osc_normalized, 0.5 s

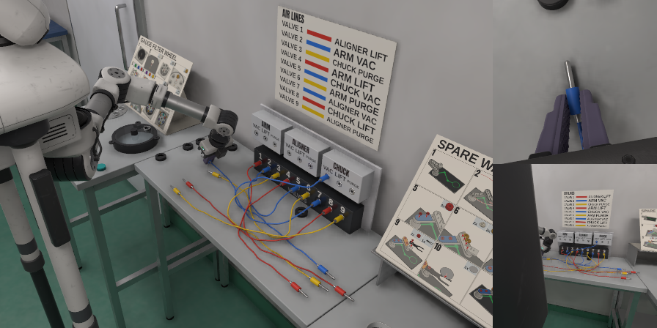R 762 138 15, 3 50 -86, 100 -7 0, 13. Camera -101 -963 917, 57 60 -55, 72 -69 -1

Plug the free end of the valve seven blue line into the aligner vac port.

[0.005, -0.085, 0.287, 0.004, -0.003, -0.216, 1.00]
